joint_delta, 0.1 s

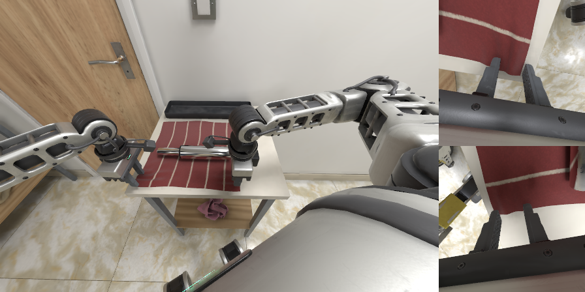R joints 69 60 -86 137 -107 88 16, 290 -194 39, 0 0 -100, 87 -49 0, 33. L joints 76 28 -88 96 -103 87 -53, 440 83 30, 0 0 -100, -86 51 0, 34. Torso joints 369. Base. Head -28 48. Camera 110 -37 440, 59 -31 -74, -47 -88 0

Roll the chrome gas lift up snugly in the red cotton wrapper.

R479504485509469488509500 L496496498494496495500500 B500500500
